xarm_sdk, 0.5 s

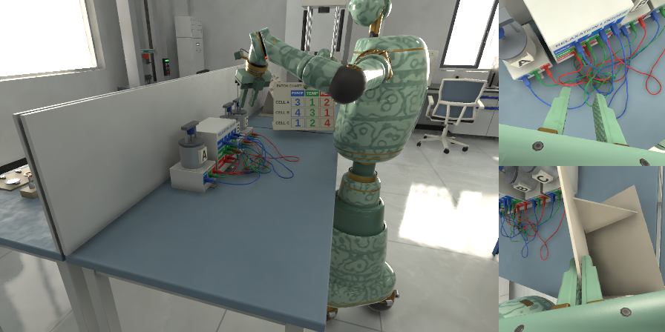R 335 -330 269, 36 55 -75, 25 -83 -49, 3. L 446 373 305, 32 -28 -90, -64 -77 1, 30. Base. Camera 131 1314 499, 28 -87 -40, -95 -31 1
right.set_servo_cartesian([335.0, -329.6, 269.5, -146.7, -26.0, 0.6])
right.set_gripper_position(22)
left.set_servo_cartesian([445.7, 373.3, 304.6, 179.7, -25.3, -39.7])
left.set_gripper_position(229)
base.move(0.0, 0.0, 0.0)

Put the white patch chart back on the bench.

right.set_servo_cartesian([327.3, -235.1, 296.3, -146.4, -26.7, 20.6])
right.set_gripper_position(0)
left.set_servo_cartesian([445.6, 373.5, 304.5, 179.6, -25.3, -39.7])
base.move(0.2, 0.0, 0.0)
